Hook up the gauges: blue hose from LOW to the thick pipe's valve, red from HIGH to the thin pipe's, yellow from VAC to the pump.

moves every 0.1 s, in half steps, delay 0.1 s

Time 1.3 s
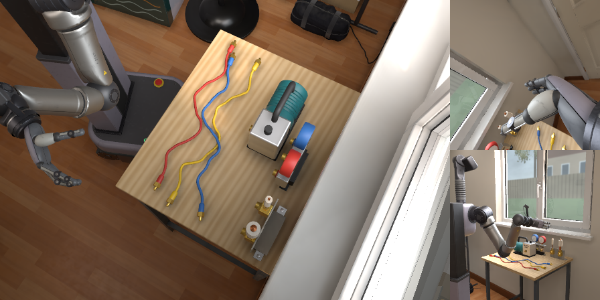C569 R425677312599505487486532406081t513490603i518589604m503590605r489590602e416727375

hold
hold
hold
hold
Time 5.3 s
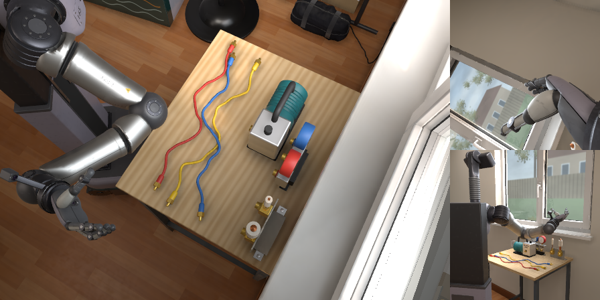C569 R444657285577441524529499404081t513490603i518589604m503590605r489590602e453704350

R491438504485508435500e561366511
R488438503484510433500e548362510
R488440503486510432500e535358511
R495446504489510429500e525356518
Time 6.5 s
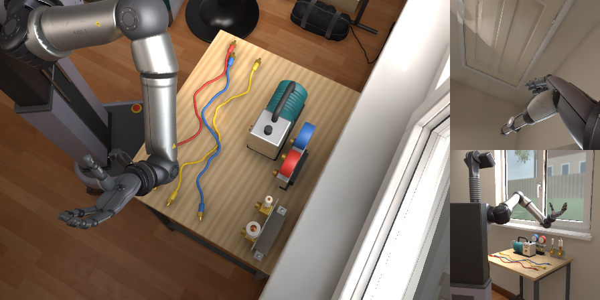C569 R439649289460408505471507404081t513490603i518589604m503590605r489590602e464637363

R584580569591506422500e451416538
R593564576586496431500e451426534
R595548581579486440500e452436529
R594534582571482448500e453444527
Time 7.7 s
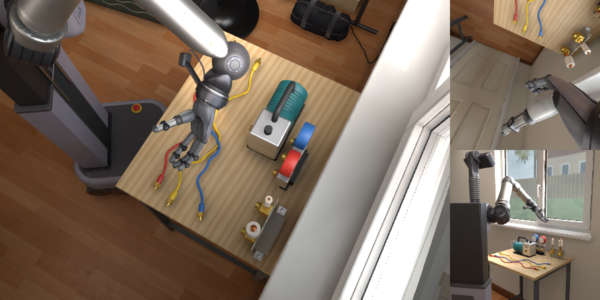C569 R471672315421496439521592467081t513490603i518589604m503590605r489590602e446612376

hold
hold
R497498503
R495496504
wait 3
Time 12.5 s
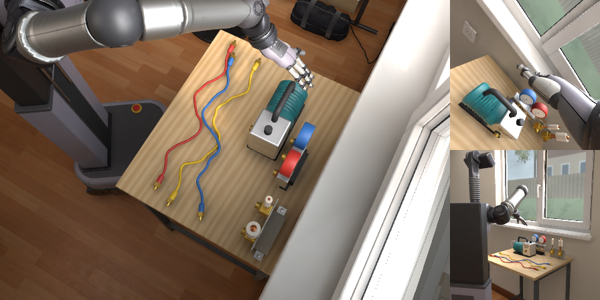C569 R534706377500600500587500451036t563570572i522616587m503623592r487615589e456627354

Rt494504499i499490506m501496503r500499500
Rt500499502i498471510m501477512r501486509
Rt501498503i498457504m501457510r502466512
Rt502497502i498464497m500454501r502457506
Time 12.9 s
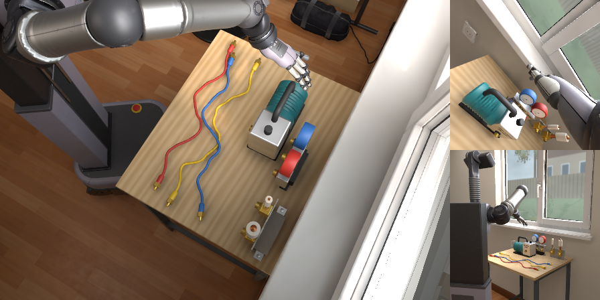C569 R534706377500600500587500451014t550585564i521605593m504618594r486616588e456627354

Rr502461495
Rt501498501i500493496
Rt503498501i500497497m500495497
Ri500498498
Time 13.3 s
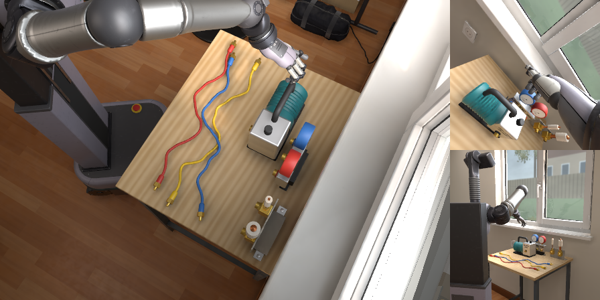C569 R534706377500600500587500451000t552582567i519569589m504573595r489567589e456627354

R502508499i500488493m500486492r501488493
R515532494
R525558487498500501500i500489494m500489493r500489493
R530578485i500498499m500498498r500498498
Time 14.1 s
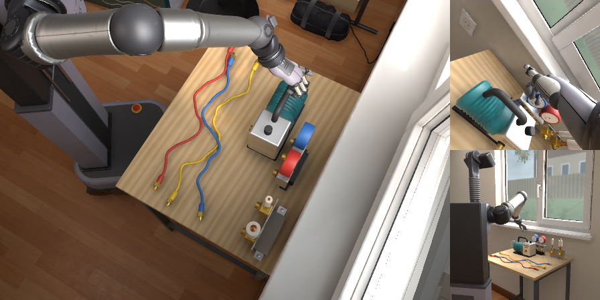C569 R540721374499600500587500451000t554581567i519554580m504556585r490552580e462637356

R500584500t500499500i500499499m500499499r500499500
R496570502
R493548505t501500500i500501501r500501501
R484530509
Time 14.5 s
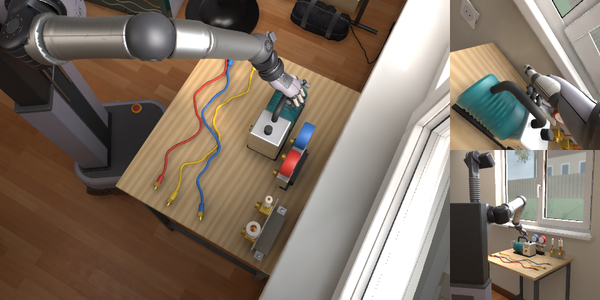C569 R541736373500600499587500451000t554580567i519552578m504553582r489549575e466646359

R476524515r500501505
R468518518
R461516521r501499508
R458516524i500497499r501498509
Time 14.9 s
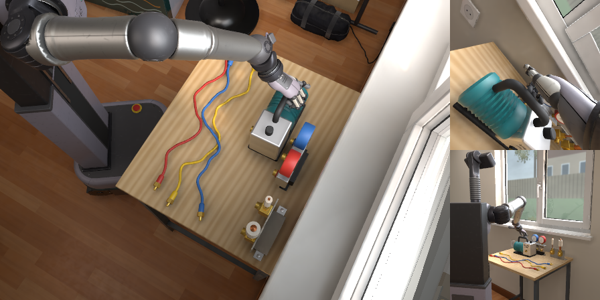C569 R541737373500600499587499451000t554581567i519555579m504554583r489553572e466646359

R462518523r501498510
Ri500496498r501498511
R479524513i500496498r501498512
Rr500498513
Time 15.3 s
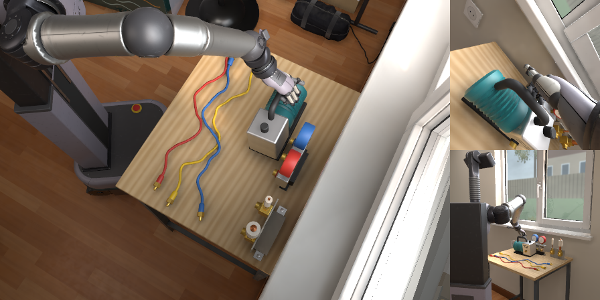C569 R537736375500600498587499451000t554581567i519553579m504554583r490551572e465643360

Ri500497499r500499514
hold
Ri499500500
Ri500500499m500494491r500504502
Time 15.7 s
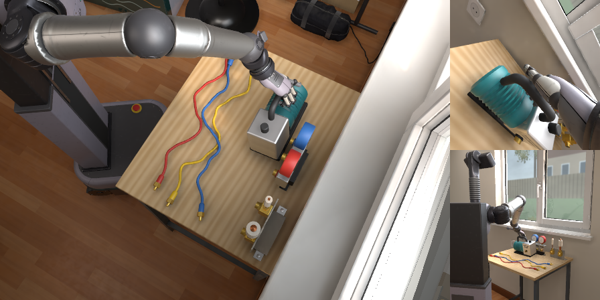C569 R536739376499600499587501451000t553582566i519552579m504554582r490551585e466644360

R489496509i500500499r500505499
R486494508m501494491
R490498507i500498498m501499499r500497497
R495500504i500497497m501498498
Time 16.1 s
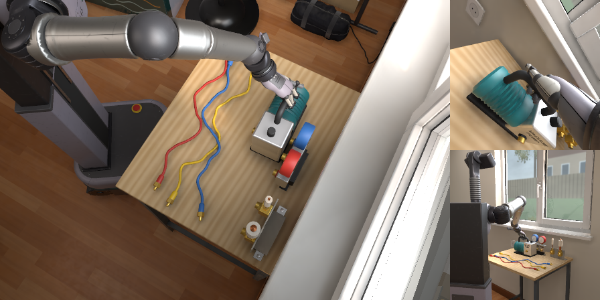C569 R537740376499600501587502451000t553583565i519554579m503550575r489556586e466645359

R495500504i500496496m501497496r500495496
R495500504i500495495r500494495
R497502503i500495494m500497494r500494495
R496502502i500495494m500497494r501494495
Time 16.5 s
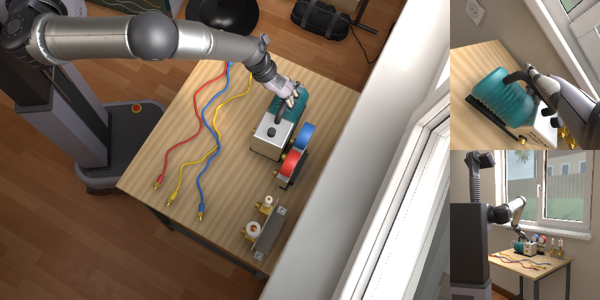C569 R537740376499600501587501451000t554582565i519551576m504549574r489552582e466646359

R499502503r501496495
R500502504i499497495m500498495r500496496
R500502504i499497495m500498495r500496496
R500504504i499497495m500498495r500497496
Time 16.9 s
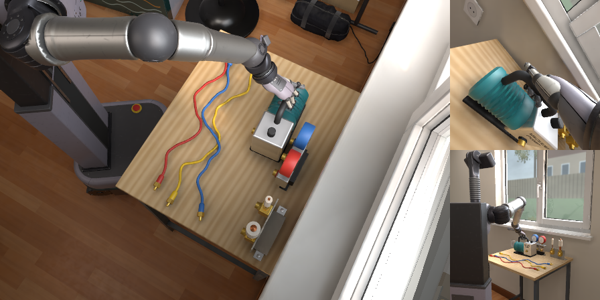C569 R538741375500600501587501451000t556582565i519547572m504545568r490546576e466647360

R501504502i500497495m500498495r500497496
R502504499i500498495m500499495r500497496
R502504499i500498495m500499495r500497496
R502504499i500498495m500499495r500497495
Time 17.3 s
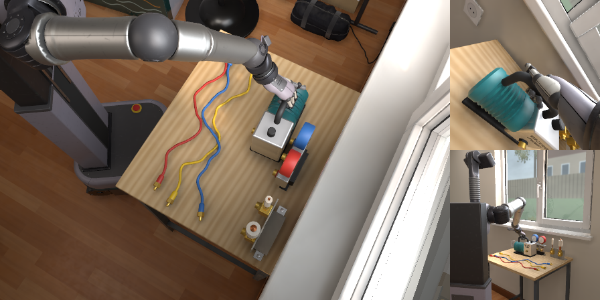C569 R538741375501600501587500451000t554582564i519543568m504543564r490542571e467648360

R502504499i500498495m500499495r500498495
R502504499i500498495m500499495r500498495
Ri500498495m500500495r500498495
Ri500499495m500500495r500499496
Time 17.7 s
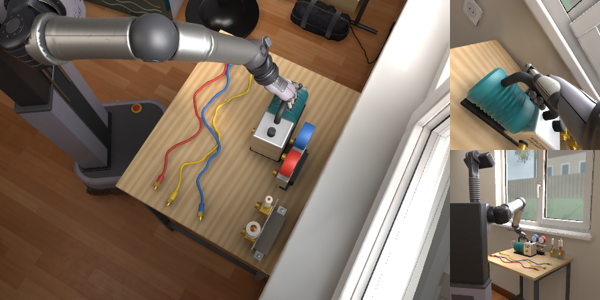C569 R539742374501600501587500451000t553583564i519540565m504540561r490540565e467648360

Ri500499495m500500495r500499496
Ri500499495m500500495r500499496
Ri500499495m500500495r500499496
Ri500499495m500500495r500499496
Ri500499495m500500495r500499496
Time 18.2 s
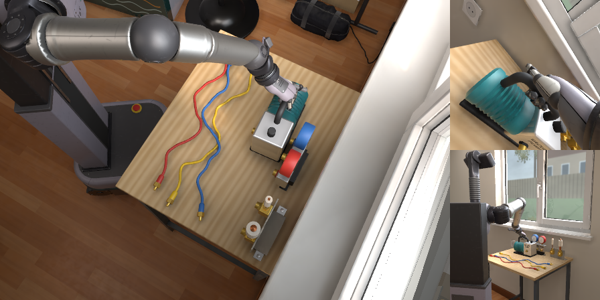C569 R539742374501600501587500451000t552583564i518537561m504538557r490538561e467649360

Ri500500495m500501495r500499496
Ri500500495m500501495r500499496
Ri501500495m500501495r500500496
Ri501500495r500500496
R495496504i500500495m500501495r500500496
Ri500500495r500500496
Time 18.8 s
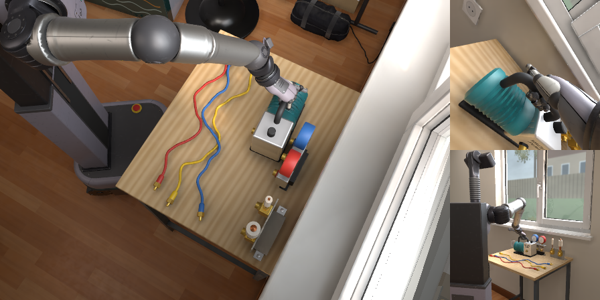C569 R540742374500600501587500451000t552583565i518535557m504536554r490536557e467649360

Ri500500495m500501495r500500496
R495494504i500500495r500500496
R497486503r500500496
R497476503i500500495m500501495r500500496
R499470503r500500496
R501464506
R507462517497504499500i501501494r500500496
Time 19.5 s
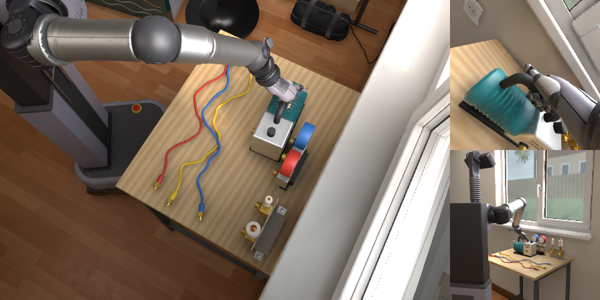C569 R540742374500600502587501451000t553583565i518533556m504535553r490535556e467649359

R516464532497508497500
R526464552498512496500r500500495
R537464571497514497500i500501494
R545464585497516499500m501502495
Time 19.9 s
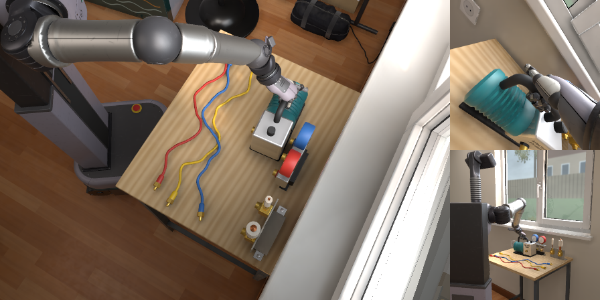C569 R540742375500600502586501448000t553582566i519533556m504535553r490535556e467650361

R549464590496518500500i500501494m501502495r500500496
R550466587496516500500m501502495r500500496
R548464582497514499500r500501495
R544464579497512499500m500502494
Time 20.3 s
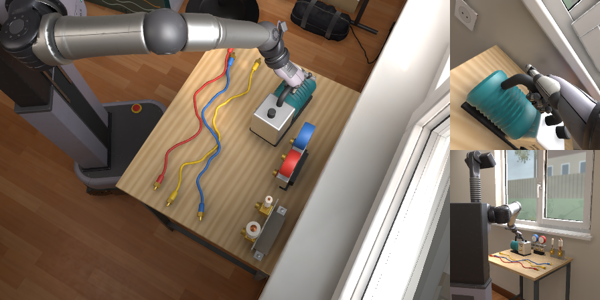C569 R546742385501600503579501439000t552583565i518533555m504534551r490533554e470657372

R544464577496508500500r500501495
R537466567
R528468555m500502495r500501496
R513472540r500501496
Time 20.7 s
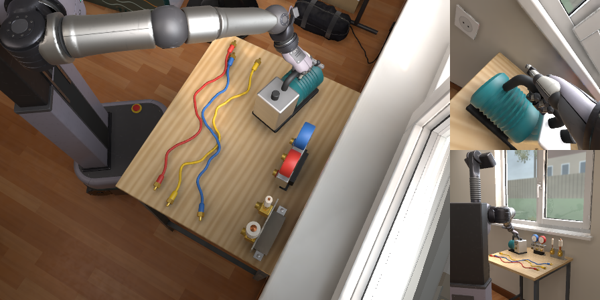C569 R553741396503600504573500432000t552582566i518532555m504533549r490532550e469669384

Ri501501495r500501496
R494460518
hold
hold
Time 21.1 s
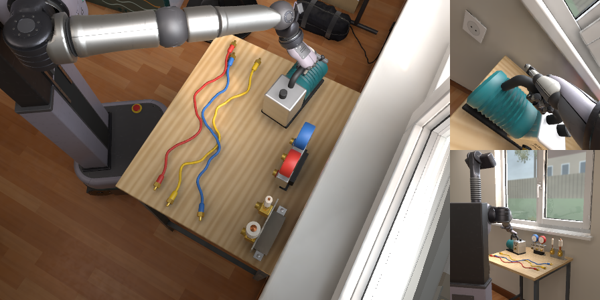C569 R556743400502600506574502433000t553582566i518532554m504533549r490533551e468676389

R491462510t500499501i500501494
R492472508496500500500i500501500m501501500r500499500
R492482506498500501500i500508517m500504520r500505519e485534530
R489482509t500499501i501527532m500523539r499522532
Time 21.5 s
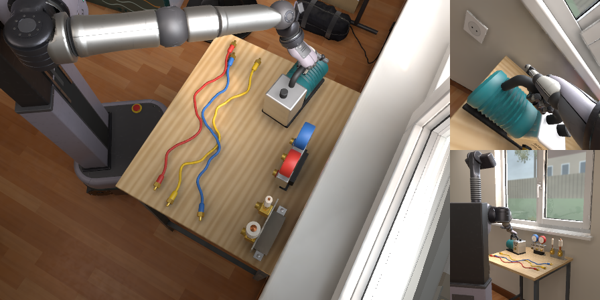C569 R556743400502600506574502433000t552582566i518531554m504533550r490533551e467676389

R489486509494500501500t501499500i501532529m500533537r499530531
R489496505493500503500t501499500i501532516m500535525r498531521
R492504501493500503500i501518506r499516508e501496502
Ri501508502r500507502e502496499
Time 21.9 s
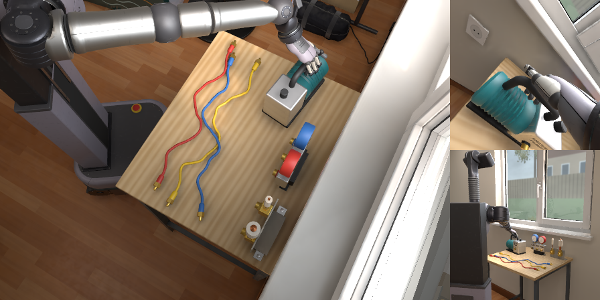C569 R555740402502600505575502433000t553581567i519557585m504556588r490555584e465680393

R494498501i500501501m500503500
Rt501500500
R495498498
Re499502503
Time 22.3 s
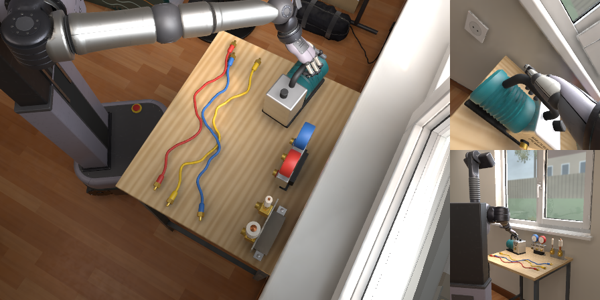C569 R555741402501600503575501433000t554581567i519568589m504571593r489566589e466679393

Re498506505
Rt499500501e493518514
Re492520517
Rt499499501e490522517
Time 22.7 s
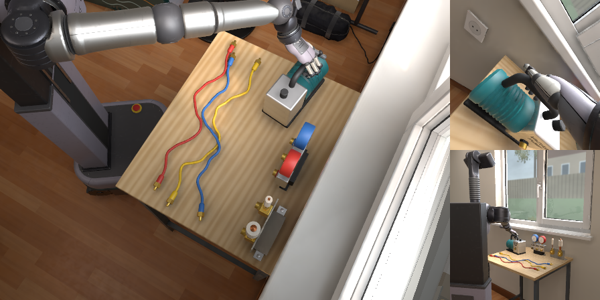C569 R554741402501600503575501433000t555580567i519568589m504571593r489566589e467677391

Rt500499501e490522517
Rt499499501e490522517
Re490522517
R501496497494500496500
R506494493483500490500
R509488492475500482500t499500500
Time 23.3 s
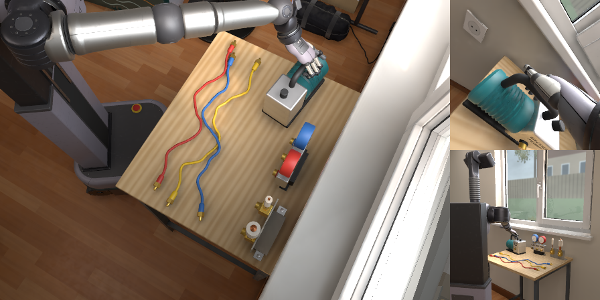C569 R555741401502600501574500433000t554580567i519568589m504571593r489566589e467677391

R509478492473500477500t500501500
R508462492476500473500
R500448496479500476500
R491432504484500483500t500500499
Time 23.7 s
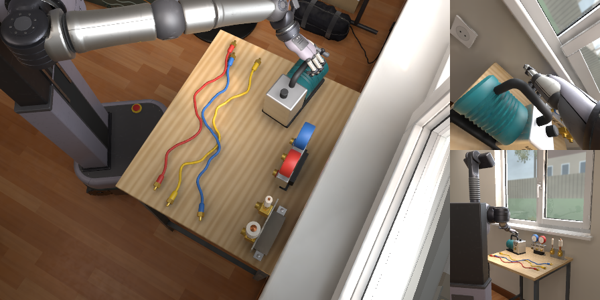C569 R557738400512599488574483434000t554580568i519568589m504571593r489566589e467675392

R480418515
R470410526499500498500
R461408532507500506500
R452418540513502514500
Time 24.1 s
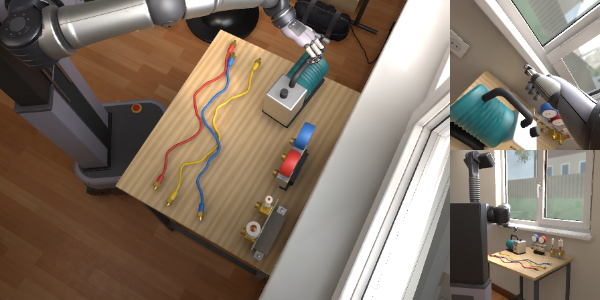C569 R555726401520596482572473436000t554580567i519568589m504571593r489566589e468660390

R446436547517500519500
R452458545515500520500
R467476529
R484488513505500507500
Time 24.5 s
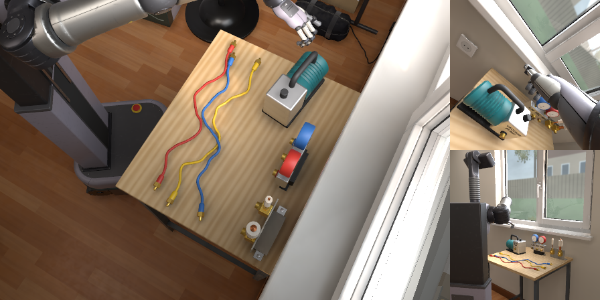C569 R546714409510599490574486434000t554580567i519568589m504571593r489566589e466647387

hold
hold
hold
hold
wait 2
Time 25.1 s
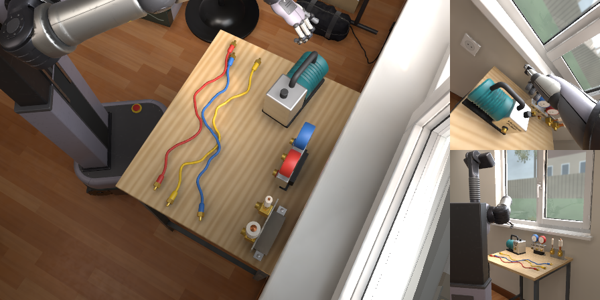C569 R545714410509599492574488434000t554580567i519568589m504571593r489566589e466646387

hold
Rt502498501i500500501m500499500
Rt510482512i499505509m500492497r500496499
Rt505456528i496513515m500478490r500483493
R497498499t482432535i495515513m501471478r501472480
Rt455430526i495512506m501476476r502474471
Rt456451512i497508501r502484475
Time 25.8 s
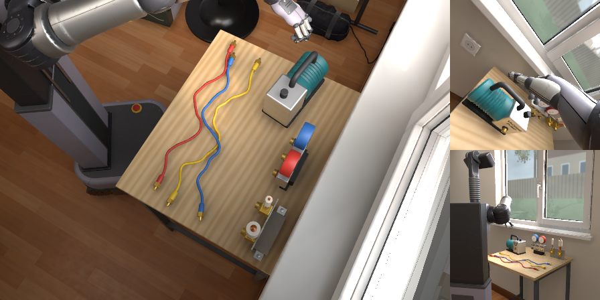C569 R545714410509599492574488434001t563554585i517578601m504556587r489556585e466646387

R498498501t469471500
Rm500498495
Rt494494498m500499496r500500498
R483508496504496498500t497510500i499492501m500499497r500500499
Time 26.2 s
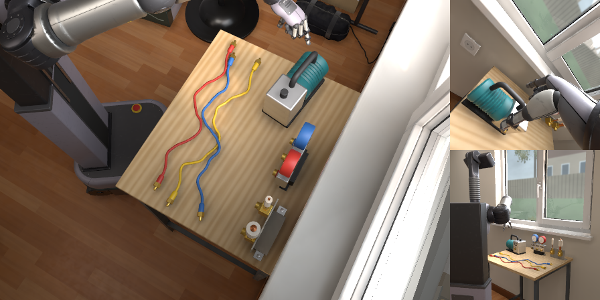C569 R545714409509599492574488434059t515492604i513589604m505538565r491534557e466645386

R451524486512490493500t499511501i500488502
R420540475519484490500t500514501i500488501
R397550468526480489500t500512500i500488500
R386554468528480490500t500511500i500489500
